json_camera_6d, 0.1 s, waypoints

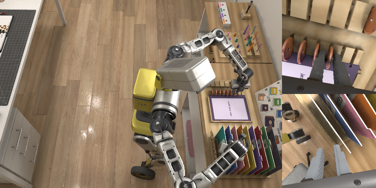R 429 303 1294, 7 33 94, 92 35 -19, 20. L 626 -13 1720, -2 51 86, 100 1 1, 17. Base. Camera 2310, 1 -51 -86
{"right": {"position": [0.429, 0.303, 1.294], "rotation": [0.393, -0.876, 0.278, 0.917, 0.350, -0.194], "gripper": 0.020}, "left": {"position": [0.626, -0.013, 1.720], "rotation": [0.003, -0.863, 0.506, 1.000, 0.012, 0.014], "gripper": 0.017}, "base": [0.000, 0.000, 0.000]}

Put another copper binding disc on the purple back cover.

{"right": {"position": [0.429, 0.303, 1.294], "rotation": [0.404, -0.873, 0.275, 0.912, 0.358, -0.202], "gripper": 0.019}, "left": {"position": [0.629, -0.035, 1.700], "rotation": [-0.002, -0.863, 0.505, 1.000, 0.006, 0.014], "gripper": 0.017}, "base": [0.000, 0.000, 0.000]}
